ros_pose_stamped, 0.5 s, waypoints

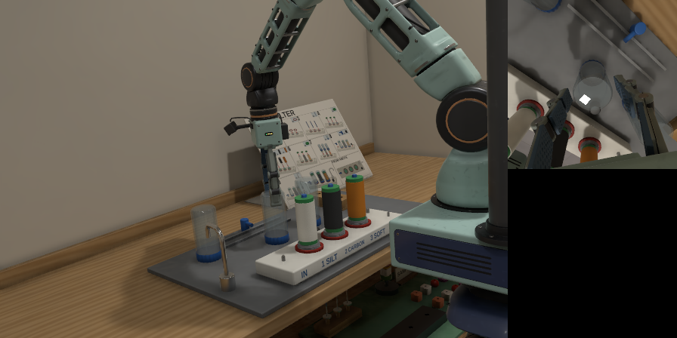R 532 -3 993, 0 0 -100, 81 -59 0, 72. Base. Camera -392 891 1353, 72 -66 -22, -69 -72 -11
pose: {position: {x: 0.5321, y: -0.0028, z: 0.9930}, orientation: {x: 0.891, y: 0.455, z: -0.001, w: 0.002}}
gripper: {position: 0.0718}
base: {forward: 0.0000, left: 0.0000, turn_left: 0.000}

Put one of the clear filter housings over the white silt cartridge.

pose: {position: {x: 0.5327, y: -0.0029, z: 0.9921}, orientation: {x: 0.890, y: 0.456, z: 0.001, w: 0.001}}
gripper: {position: 0.0478}
